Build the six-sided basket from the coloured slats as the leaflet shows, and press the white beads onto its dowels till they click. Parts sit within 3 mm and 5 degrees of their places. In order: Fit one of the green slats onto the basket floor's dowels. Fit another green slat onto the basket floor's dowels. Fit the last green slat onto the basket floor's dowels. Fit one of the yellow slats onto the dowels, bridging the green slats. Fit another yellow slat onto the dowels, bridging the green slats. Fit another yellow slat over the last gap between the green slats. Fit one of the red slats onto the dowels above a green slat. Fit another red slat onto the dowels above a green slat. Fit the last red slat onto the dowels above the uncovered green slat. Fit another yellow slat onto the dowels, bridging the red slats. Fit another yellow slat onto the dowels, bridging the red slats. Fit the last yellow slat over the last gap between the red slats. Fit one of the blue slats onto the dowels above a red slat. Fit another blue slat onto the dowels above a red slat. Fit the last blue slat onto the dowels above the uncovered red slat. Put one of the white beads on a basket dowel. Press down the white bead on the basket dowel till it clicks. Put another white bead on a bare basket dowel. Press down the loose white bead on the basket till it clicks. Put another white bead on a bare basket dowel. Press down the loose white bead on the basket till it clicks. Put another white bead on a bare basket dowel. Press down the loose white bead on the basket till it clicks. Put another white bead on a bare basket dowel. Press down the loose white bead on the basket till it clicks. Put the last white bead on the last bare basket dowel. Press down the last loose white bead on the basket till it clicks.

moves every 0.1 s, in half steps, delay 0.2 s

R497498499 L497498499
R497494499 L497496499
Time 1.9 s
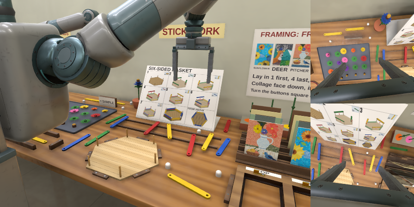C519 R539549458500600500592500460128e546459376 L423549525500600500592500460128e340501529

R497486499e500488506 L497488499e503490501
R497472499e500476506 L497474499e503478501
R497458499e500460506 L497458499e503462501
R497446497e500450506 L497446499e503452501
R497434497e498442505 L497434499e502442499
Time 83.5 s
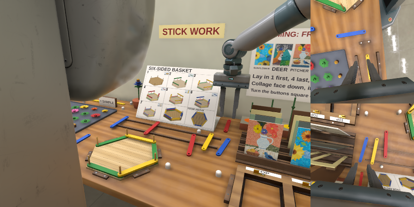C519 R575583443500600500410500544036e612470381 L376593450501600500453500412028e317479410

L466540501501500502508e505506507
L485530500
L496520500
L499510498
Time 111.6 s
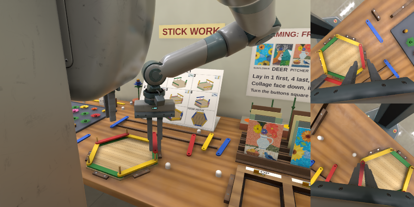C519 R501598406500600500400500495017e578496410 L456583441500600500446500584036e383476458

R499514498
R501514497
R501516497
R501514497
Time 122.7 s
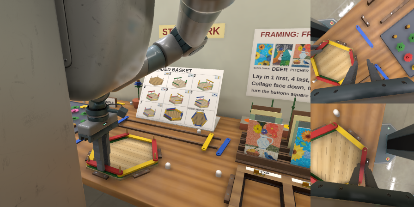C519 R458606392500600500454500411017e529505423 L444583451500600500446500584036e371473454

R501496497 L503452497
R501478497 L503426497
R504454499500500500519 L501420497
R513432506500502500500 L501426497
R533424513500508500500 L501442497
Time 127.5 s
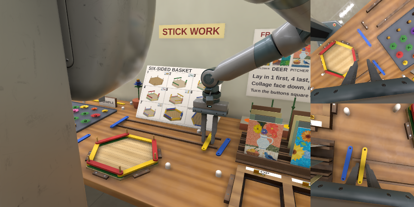C519 R555608436500600500411500546027e605494386 L444566450500600500446500584036e367462452

hold
hold
hold
hold
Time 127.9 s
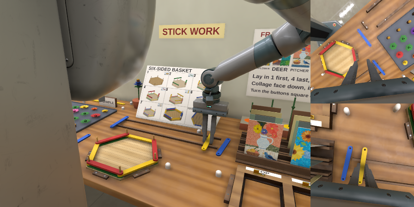C519 R555608436500600500411500546017e605494386 L444566450500600500446500584036e367462452

hold
R499476498
R494454496500502500500
R476424484500506500500e511456500
R453412467500512500500
R419418446500520500500
R390438427498528501500
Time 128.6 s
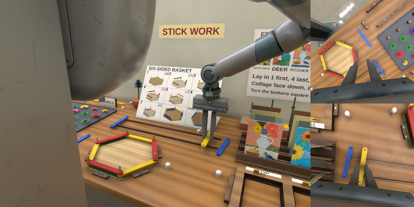C519 R554601435500600500412500548017e607488385 L444566450500600500446500584036e367462452

R369462414498532501500
R359480409498532501500
R356492406500532500500
R356498406500534500500
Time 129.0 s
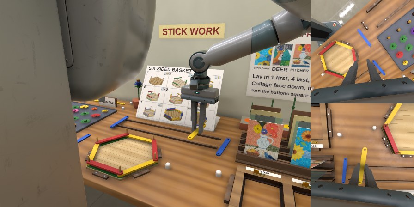C519 R533591422500600500421500562017e604489390 L444566450500600500446500584036e367462452

R355500405500534500500
R356500406500534500500e399572566
R362502410500532500500
R373506419500528500500
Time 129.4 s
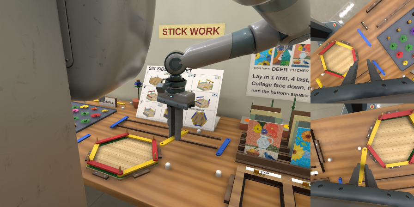C519 R510591408500600500434500575017e590500400 L444566450500600500446500584036e367462452

R393512430498522501500
R415516443499514503500
R443522460
R469526476
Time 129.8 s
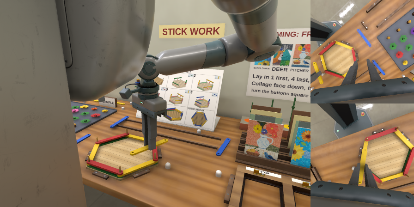C519 R491593396501600500445501583017e573511407 L444566451500600500446500584036e367462452

R487524488
R495520493
hold
R501504497
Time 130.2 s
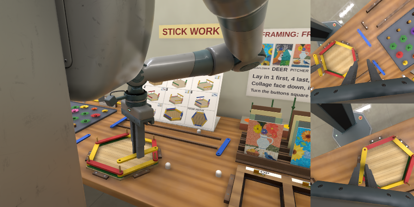C519 R487596393500600500446500584017e569516407 L444566451500600500446500584036e367462452

hold
hold
hold
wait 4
R501500497
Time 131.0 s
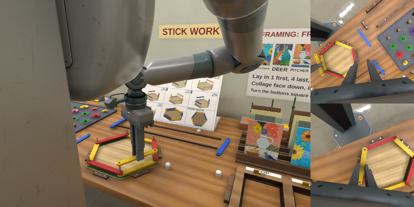C519 R487597393500600500446500584017e569517407 L444566451500600500446500584036e367462452

R501504497
R501506497
R502506499
R500508500
R500510500
R499512498502500499500
